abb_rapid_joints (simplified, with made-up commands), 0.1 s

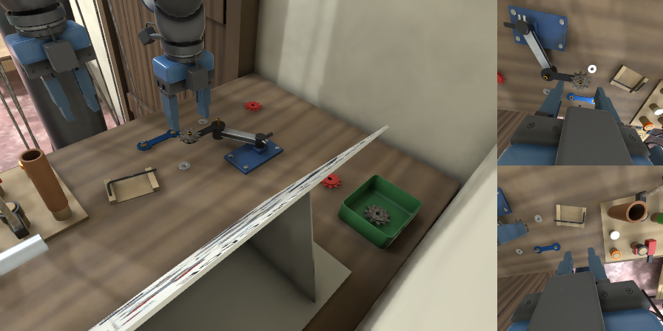R joints -33 -16 130 0 -108 33, 304 -70 977, 9 6 -99, 1 -100 -6, 31. L joints -22 -6 112 0 -106 22, 369 97 924, 0 0 -100, 0 -100 0, 60. Torso joints 797. Base. Camera 808 -184 1276, -51 53 -68, 68 73 6
T_ROB_R: MoveAbsJ [-33.1,-15.6,129.9,0.0,-108.1,32.9], v10, fine, tool0;
T_ROB_R: g_MoveTo 30.7;
T_ROB_L: MoveAbsJ [-22.4,-6.3,112.1,-0.2,-105.9,22.3], v10, fine, tool0;
T_ROB_L: g_MoveTo 59.9;
Set_torso [797.3];
Set_base [0.0,0.0,0.0];

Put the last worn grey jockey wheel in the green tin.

T_ROB_L: MoveAbsJ [-22.4,-6.4,111.2,-0.2,-104.9,22.3], v40, fine, tool0;
Set_base [0.1,-0.1,0.0];
